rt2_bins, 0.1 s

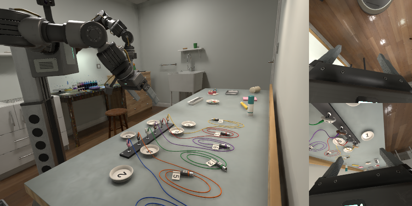R 536 -592 957, 53 28 -80, -50 86 -3, 110. L 518 -96 1052, 0 0 -100, 0 100 0, 110. Camera 450 -1241 1097, 18 96 -24, 98 -20 -6

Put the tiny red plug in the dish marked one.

0 134 135 120 111 137 149 0 128 128 128 128 128 128 0
